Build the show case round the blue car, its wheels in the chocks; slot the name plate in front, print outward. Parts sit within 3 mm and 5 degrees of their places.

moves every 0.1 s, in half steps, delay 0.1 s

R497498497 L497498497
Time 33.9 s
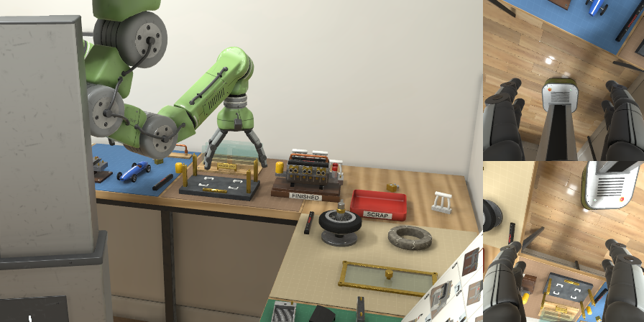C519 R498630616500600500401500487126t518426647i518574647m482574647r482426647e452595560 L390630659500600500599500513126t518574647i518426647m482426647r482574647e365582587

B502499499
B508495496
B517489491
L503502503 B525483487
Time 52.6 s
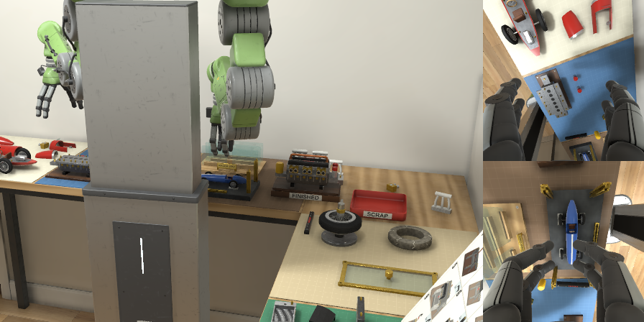C519 R488649703500600500476500403025t518480646i518521647m482521646r482479647e501606627 L346630745501600500558500581126t518574647i518426647m482426647r482574647e381581679

R548498591t500503500i500497500m500497500r500503500
R548500591t500505499i500493498m500493498r500507498
R546498590t500511496i500485494m500484494r500515494
R543498586t500499501i500501501m500501501r500499501
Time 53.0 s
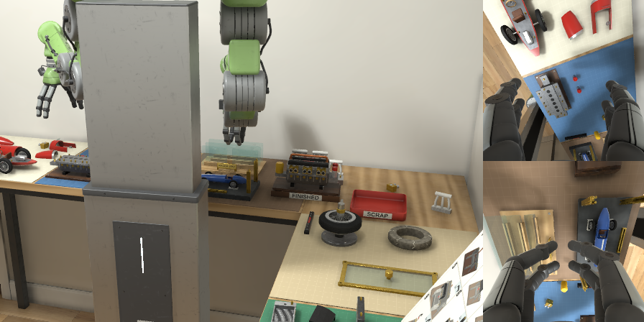C519 R496648720500600499476499403015t518484645i518515645m482515645r482485645e501603645 L346630746500600500558500581126t518574647i518426647m482426647r482574647e382581679

R536502571t500505499i500493499m500494499r500507499
R526508551t500493504i500511505m500510505r500490505
R517516528t500496502m500507503
R509518512
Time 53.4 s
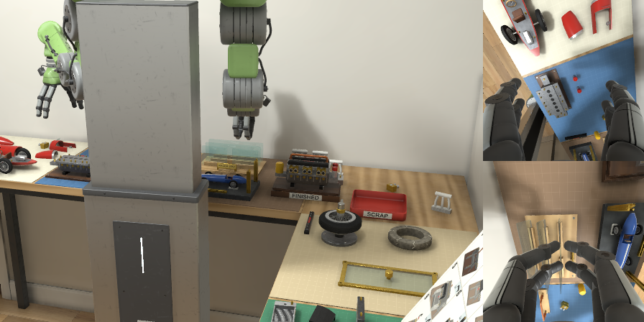C519 R504649736500600499476499403009t518486646i518511645m482512645r482489645e503599659 L346630746500600500558500581126t518574647i518426647m482426647r482574647e382581679

R503512502
Ri500501500
hold
hold
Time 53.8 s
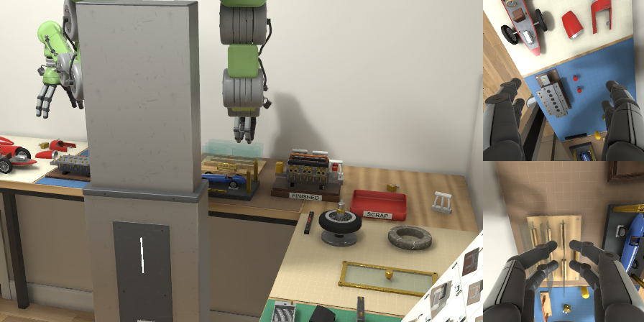C519 R504652737500600500476500403018t518483647i518517647m482517647r482483647e504600661 L346630746500600500558500581126t518574647i518426647m482426647r482574647e381581679

R501516498
R502532497
R502536497
R504534497t500503500i500498500m500497500r500504500
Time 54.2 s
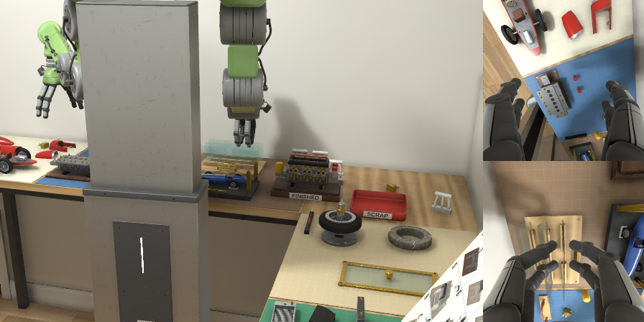C519 R504656737500600500476500403017t518483647i518517646m482517647r482483647e504601660 L346630746501600500558500581126t518574647i518426647m482426647r482574647e381581679

R501532498t500505500i500495500m500495500r500506500
R501528498t500505500m500495500
R501516498t500505500i500495500m500495500r500506500
Rt500505500i500495500m500495500r500506500
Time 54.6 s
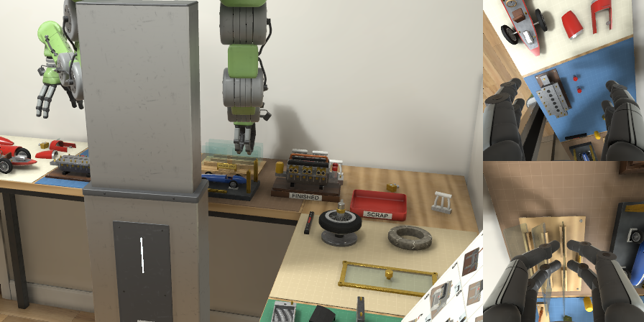C519 R504662737500600500476500403009t518488647i518513647m482513647r482488647e504603660 L346630746500600500558500581126t518574647i518426647m482426647r482574647e382581679

Rt500505500i500495500m500495500r500506500
Rt500505500i500495500m500495500r500505500
Rt500502500i500498500m500499500r500501499
Rt500510495i500485493m500485493r500516492
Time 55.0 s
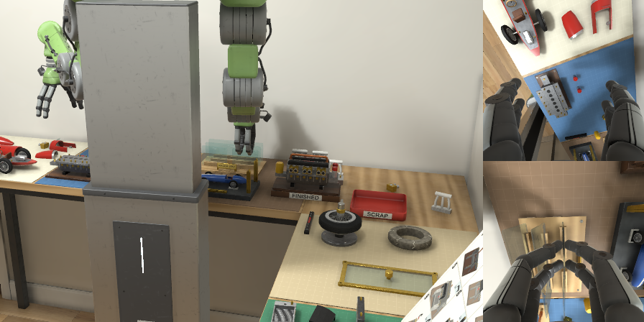C519 R504663737500600500476500403000t518493647i518509647m482509647r482493648e504604660 L346630746500600500558500581126t518574647i518426647m482426647r482574647e381581679

Rt500519488i500472482m500471482r500530481
Rt500526482i500463473m500462473r500538472
R501494498t500525484i500464474r500537473
R502476497i500465475r500536474
